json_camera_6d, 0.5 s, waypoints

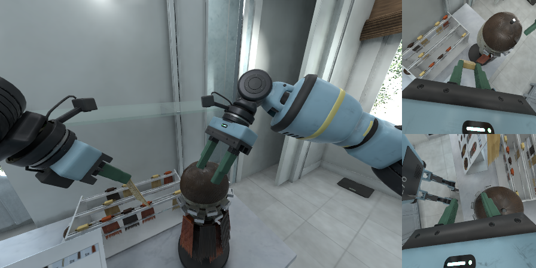R 18 84 311, -48 88 2, -50 -29 82, 55. L -182 91 297, 30 56 77, 87 17 -46, 27. Base. Camera 597, 0 -94 -34
{"right": {"position": [0.018, 0.084, 0.311], "rotation": [-0.724, -0.376, -0.578, -0.500, -0.292, 0.815], "gripper": 0.055}, "left": {"position": [-0.182, 0.091, 0.297], "rotation": [0.392, -0.811, 0.435, 0.870, 0.173, -0.461], "gripper": 0.027}, "base": [0.000, 0.000, 0.000]}

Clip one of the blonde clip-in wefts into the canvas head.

{"right": {"position": [-0.072, 0.083, 0.282], "rotation": [-0.647, -0.345, -0.680, -0.629, -0.262, 0.732], "gripper": 0.055}, "left": {"position": [-0.144, 0.096, 0.251], "rotation": [0.605, -0.720, 0.339, 0.679, 0.245, -0.692], "gripper": 0.015}, "base": [0.000, 0.000, 0.000]}
